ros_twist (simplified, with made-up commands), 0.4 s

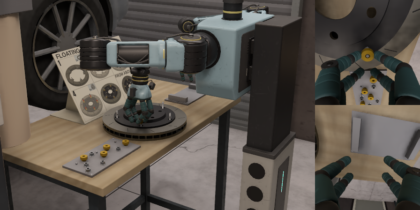R 382 -324 968, -10 -2 -99, 17 -99 0, 59, tips 19 -37 131, 19 38 131, -19 37 131, -19 -37 131. L 351 113 918, 0 11 -99, -100 1 0, 20, tips 19 18 131, 19 -18 131, -19 -14 130, -19 14 130. Base. Camera -565 1375 1546, 52 -78 -35, -84 -55 0

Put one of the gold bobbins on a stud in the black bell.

right_twist: {linear: {x: 0.000, y: 0.000, z: 0.000}, angular: {x: 0.00, y: 0.00, z: 0.00}}
right_gripper: {position: 0.058}
right_thumb: {thumb_x: 0.000, thumb_y: 0.000, thumb_z: 0.000}
right_index: {index_x: 0.000, index_y: 0.000, index_z: 0.000}
right_middle: {middle_x: 0.000, middle_y: 0.000, middle_z: 0.000}
right_ring: {ring_x: 0.000, ring_y: 0.000, ring_z: 0.000}
left_twist: {linear: {x: 0.000, y: -0.002, z: -0.025}, angular: {x: 0.00, y: 0.00, z: 0.00}}
left_gripper: {position: 0.004}
left_thumb: {thumb_x: 0.000, thumb_y: 0.003, thumb_z: 0.001}
left_index: {index_x: 0.000, index_y: -0.010, index_z: 0.003}
left_middle: {middle_x: 0.000, middle_y: -0.005, middle_z: 0.001}
left_ring: {ring_x: 0.000, ring_y: 0.005, ring_z: 0.001}
cmd_vel: {linear: {x: 0.000, y: 0.000}, angular: {z: 0.000}}
